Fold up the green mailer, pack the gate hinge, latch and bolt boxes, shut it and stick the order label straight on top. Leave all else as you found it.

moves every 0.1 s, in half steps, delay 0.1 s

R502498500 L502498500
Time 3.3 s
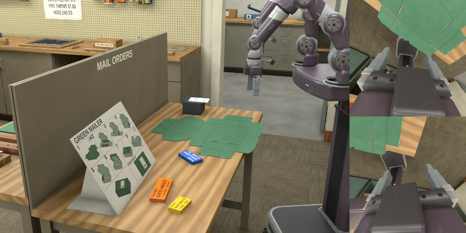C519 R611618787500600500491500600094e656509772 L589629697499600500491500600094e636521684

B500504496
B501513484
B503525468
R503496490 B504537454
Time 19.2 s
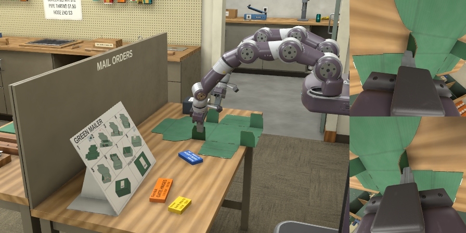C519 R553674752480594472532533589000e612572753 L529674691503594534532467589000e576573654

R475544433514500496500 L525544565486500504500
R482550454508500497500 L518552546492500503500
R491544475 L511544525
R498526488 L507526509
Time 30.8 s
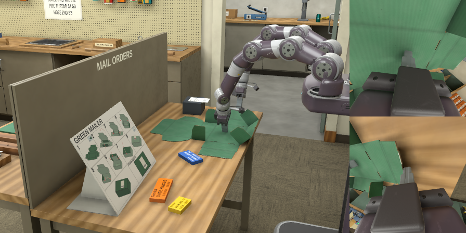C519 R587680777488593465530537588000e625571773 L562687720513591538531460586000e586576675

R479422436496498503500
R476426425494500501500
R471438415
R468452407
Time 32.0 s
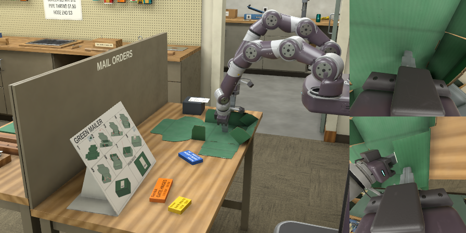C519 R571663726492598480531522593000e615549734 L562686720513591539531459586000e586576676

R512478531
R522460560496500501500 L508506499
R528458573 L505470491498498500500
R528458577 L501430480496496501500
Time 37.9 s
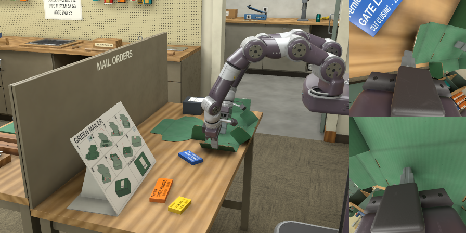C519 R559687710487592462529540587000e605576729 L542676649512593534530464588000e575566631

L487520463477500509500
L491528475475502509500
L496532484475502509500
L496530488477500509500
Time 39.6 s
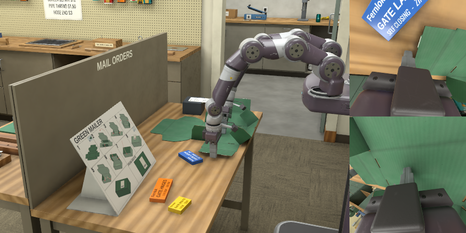C519 R559687710487592462529540587000e605576729 L540687642501600505532494594000e574569636

L506504517
L506500513508500497500
L503500508521500491500
L503498508529500488500
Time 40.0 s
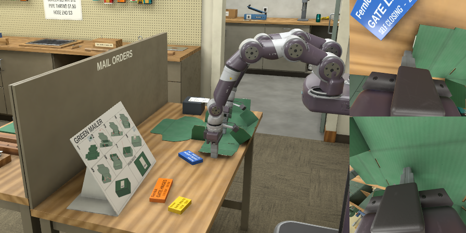C519 R559687710487592462529540587000e605576729 L541688645502600507532493594000e574569639

L503496508529500490500
L503490510529500490500
L504480512529500490500
L504468512521500493500
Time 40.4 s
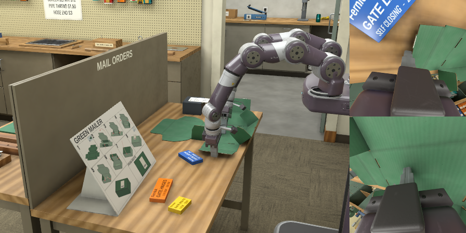C519 R559687710487592462529540587000e605576729 L542686646510595529531470590000e573572631

L506458515513500494500
L510440529
L516424542502500500500
L520418558502500500500
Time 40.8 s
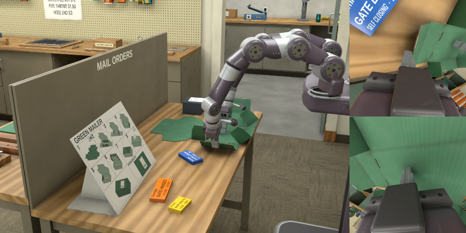C519 R559687710487592462529540587000e605576729 L543675651512592537530461587000e575567630

L525424569504500497500
L529438581
L532452591
L535470594494502501500
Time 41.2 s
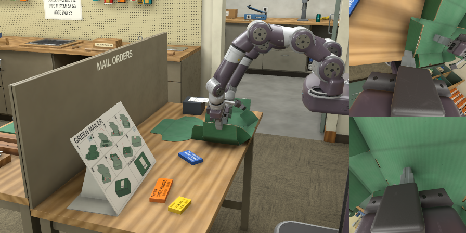C519 R559687710487592462529540587000e605577729 L549659667512591538529460587000e580551639

L535484596486502504500
L532500593482500504500
L529514585483500506500
L526524575487500506500
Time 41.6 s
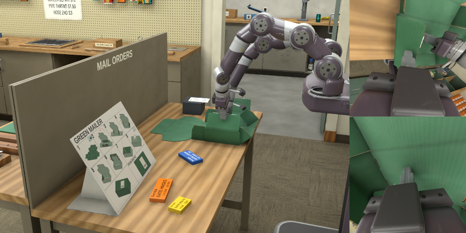C519 R559687710487592462529540587000e605577729 L556657688510595528531470590000e587546654

L523528564488500504500
L513520537
L503504506
L487478465
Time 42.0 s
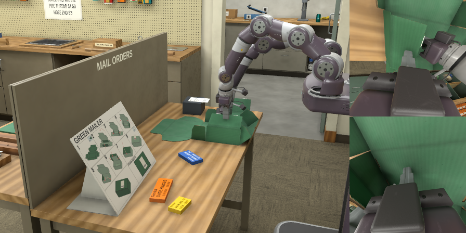C519 R559687710487591462529541587000e605576729 L560661699507597522532477592000e590548666

L477458432504500497500
L471454419
L467456420500500500500
L458454445497500504500
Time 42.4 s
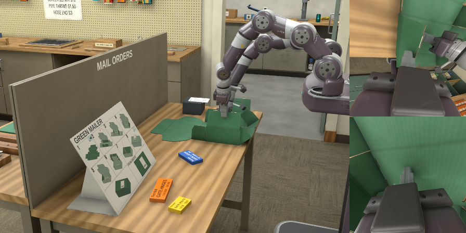C519 R559687710487592462529540587000e605577729 L555653685508597523531475592000e590543657

L446454477495500511500
L429470513494498517500
L416492537491498521500
L412502548489498524500
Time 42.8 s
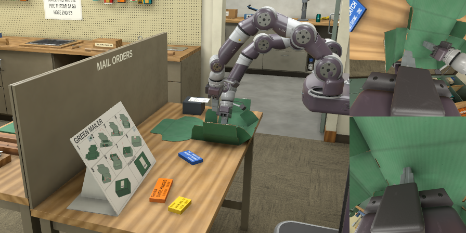C519 R559687710487592462529540587000e605577729 L542645682498598520532482593000e590540653

L410506552491496523500
L414522548493496521500
L420540539494498517500
L434558531
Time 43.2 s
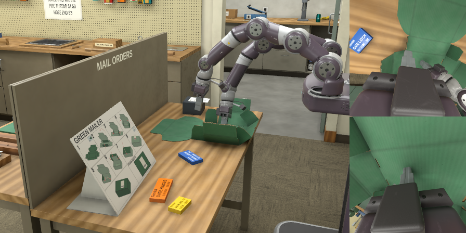C519 R559687710487592462529540587000e605576729 L523649693484598513532493594000e585550661

L446574521
L461586513
L477588507
L490556503
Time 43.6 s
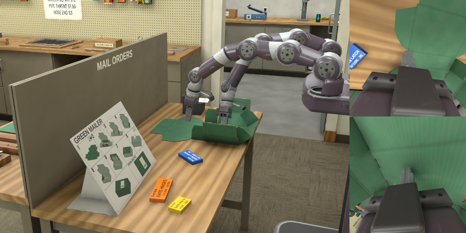C519 R559687710487592462529540587000e605576729 L513666697482598512532495594000e578572665

hold
L500502500
L500502500500500502500
hold
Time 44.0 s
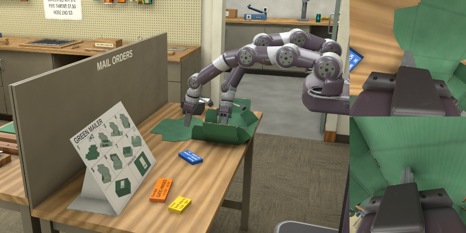C519 R559687710487591462529540587000e605576729 L512670697481597512532495594000e578579665

hold
R505520493 L500526502
R507520491 L503552504
R507522491 L503554504
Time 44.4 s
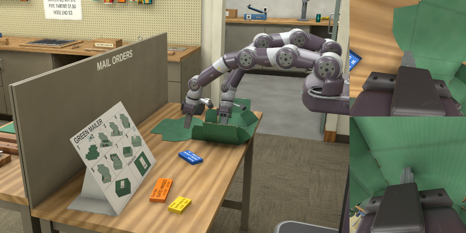C519 R559687710486592462529540587000e605576729 L512674698480597512532495594000e577581666

L504540501
L512508496
L519478491502500498500
L523464491
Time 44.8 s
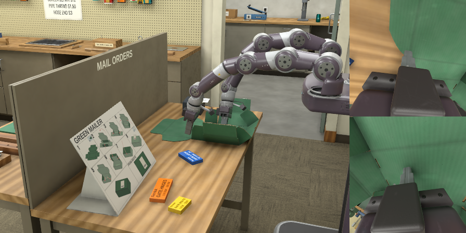C519 R559687710486592462529540587000e605576729 L514680698480597512532495594000e578587666

L527464488501500496500
L532464486501500494500
L538464483501500492500
L548472482503500490500
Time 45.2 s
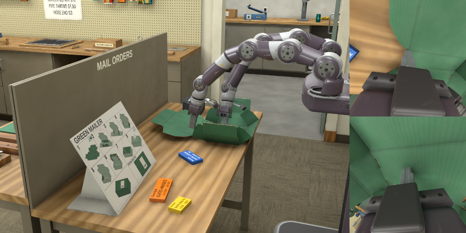C519 R559687710486592462529540587000e605576729 L519671696482597514532492594000e579573665

L556480478502502488500
L559488476500502488500
L563494475500500488500
L562504480501500490500
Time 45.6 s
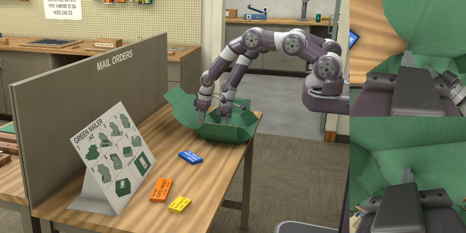C519 R559687710486592462529540587000e605576729 L530665692488598516532488594000e582561663

L556510484501500492500
L551514487503500494500
L541516490
L531518492501500496500
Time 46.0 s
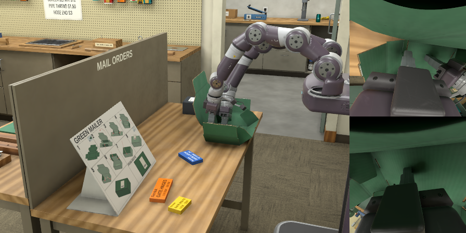C519 R559687710486592462529540587000e605576729 L541667689491598518532485594000e585556662

R507514491 L523518493
R511480494502500498500 L511512494
R518440500504500497500e505478495 Le492498503
R532418516510500497500
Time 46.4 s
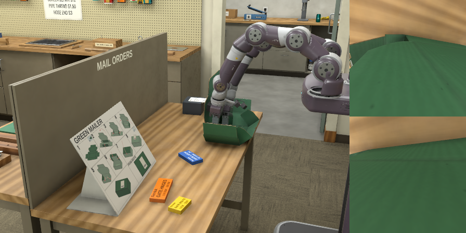C519 R561684709488592463529539587000e605574729 L545670688493598519532484594000e585556661

R553418531516502496500
R562426538517500494500
R564430542519500491500
R571444545519500491500
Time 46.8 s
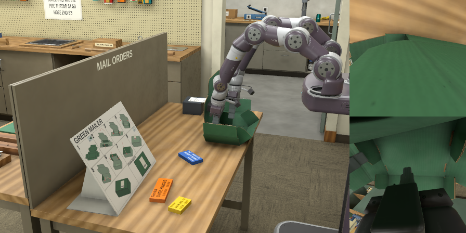C519 R571667716490596474530528591000e614555729 L546670688494598519532484594000e584555662

R579456548517500492500
R585474549513500494500
R589490549511500494500
R583506545509500495500
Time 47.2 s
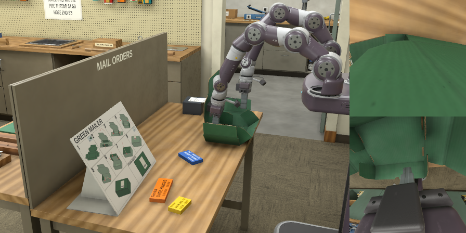C519 R588659727493599485532517593000e622541731 L545670688494598518532484594000e584555662

R572518539507498495500
R543514522
hold
R504500501
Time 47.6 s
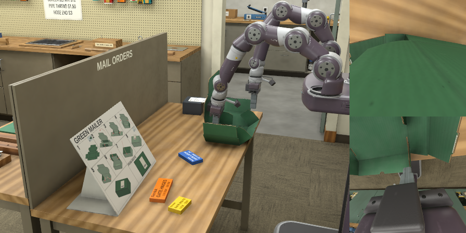C519 R600661734496599488531512594000e627539735 L545670688494598518532485594000e584555662

hold
hold
R504514503500502500500
R503526508
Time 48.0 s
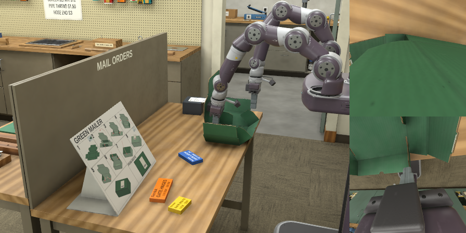C519 R600663734496599489532512594000e626540736 L545670688493598518532484594000e584555662

R487522512500502500500
R473512512
R467508510
R463510511
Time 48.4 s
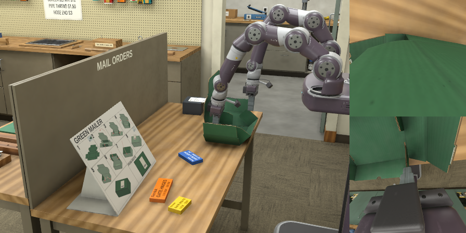C519 R596665736496599489532512594000e624543737 L546670688493598518532485594000e584555662

R463510511
R463508511
R461508511
R461510513
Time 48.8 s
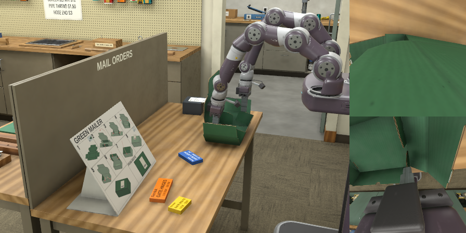C519 R588667739496599489533512594000e620547738 L545670688493598518532485594000e584555662

R463512513
R467514510
R481510507 L500502500
R494504503
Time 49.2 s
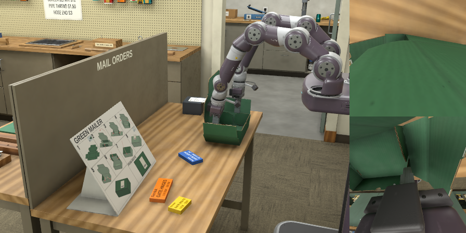C519 R580670741497599488533512594000e616552740 L545670688493598518532485594000e584555662

hold
hold
R494502497
R483508496
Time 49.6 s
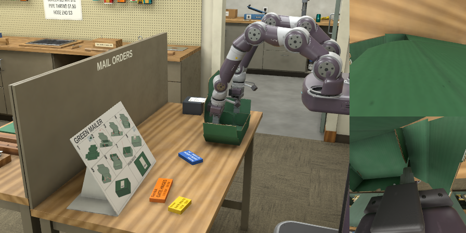C519 R579670741496599489533512594000e616553740 L546670688493598518532485594000e584555662

R484516498
R488520498 L498500500
R496514499 L500490500
L500482500
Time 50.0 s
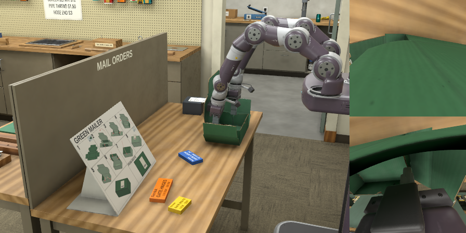C519 R576672741496599489532512594000e614556740 L546670688494598518532485594000e584555662

L498484502
hold
hold
hold
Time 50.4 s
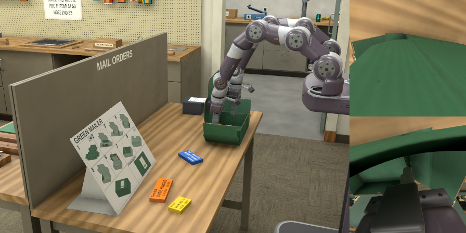C519 R576672741496599489533512594000e614556740 L545667688493598519532484594000e585553662

L510462497500500500540
L519426491502500500540
L521418479502500500540
L517428463502500498522
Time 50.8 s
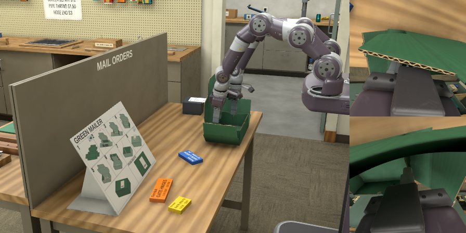C519 R576672741496599489533512594000e614556740 L548657687493598520532484593043e588546660

L506454443506500497500
L498480426508500497500
L493490416508500497500
L491494414510500497500
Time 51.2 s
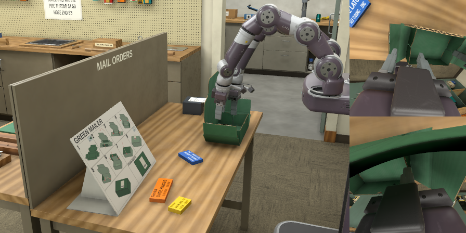C519 R576672741496599489533512594000e614556740 L549649673494597524531479593056e592537650

L491496416510500499500
L494496422508500499500
L498498452
hold
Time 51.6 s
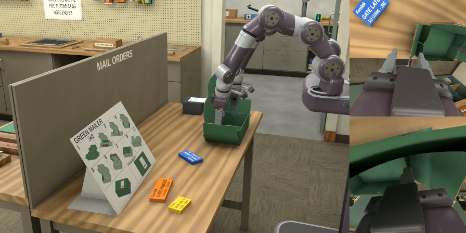C519 R576672741496599489533512594000e614556740 L547648655495595531531472591056e590537636

L500498500
L500498502
L500502500502500500500
L491512493513500494500
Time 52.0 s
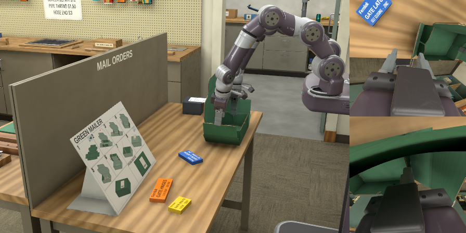C519 R576672741496599489533512594000e614556740 L547648655495595531531472591056e590537635

L482526488525500491500
L485554492525498493500
L494578501518498496500
L504580514510500497500
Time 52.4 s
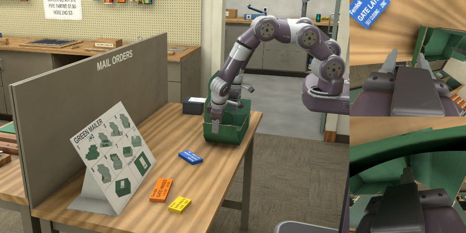C519 R576672741496599489533512594000e614556740 L544657653501589545529456585056e584546629

L512564527506500499500
L516528542500500502500
L517494552496500503500
L517478554492500503500
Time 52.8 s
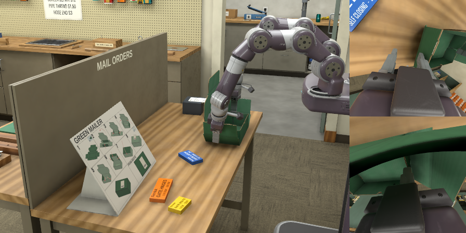C519 R576672741496599489533512594000e614556740 L546668660502588548529454584056e580558631

L517476554490500503500
L517480554490500503500
L517488554490500503500
L518498556490500503500
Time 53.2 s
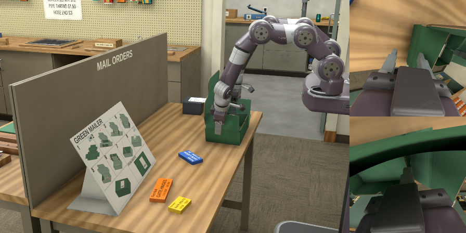C519 R576672741496599489533512594000e614556740 L549663672499591542530460587056e583551641

L518508556488500504500
L517518552486500504500
L518522546486500504500
L521516540486502502500
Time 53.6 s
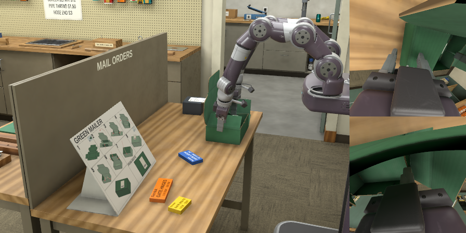C519 R576672741496599489533512594000e614556740 L552666683496594533530470590056e586550652

L524512531484502498500
L518518518475502497500
L508526503470502500500
L499532496476500513500
